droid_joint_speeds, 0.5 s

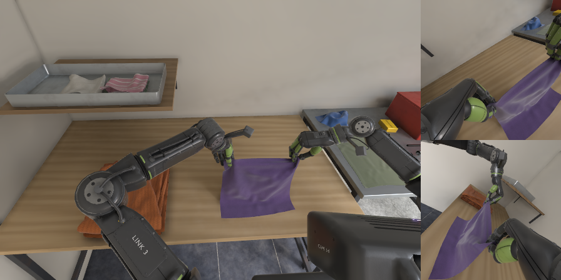R joints 86 47 -64 89 118 -69 -36, 506 -121 206, 4 28 -96, 20 94 29, 0, tips 13 50 120, 19 56 126, 4 57 126, -13 49 122, -28 52 109. L joints 122 46 -105 104 98 -62 56, 499 123 207, -14 -25 -96, -98 15 10, 0, tips 13 -42 125, 22 -51 126, 2 -49 126, -13 -47 122, -28 -49 109. Torso joints 301. Base. Camera -49 228 777, 76 -5 -65, -5 -100 1

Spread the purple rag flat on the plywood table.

[-0.13, -0.25, -0.03, -0.48, -0.10, -0.02, -0.32, 0.99, 0.000, 0.000, 0.000, 0.000, 0.000, 0.000, 0.000, 0.000, 0.000, 0.000, 0.000, 0.000, 0.000, 0.000, 0.000, -0.26, -0.26, -0.06, -0.42, -0.10, 0.07, -0.25, 1.00, 0.000, 0.000, 0.000, 0.000, 0.000, 0.000, 0.000, 0.000, 0.000, 0.000, 0.000, 0.000, 0.000, 0.000, 0.000, -0.001, 0.000, 0.000, 0.000]
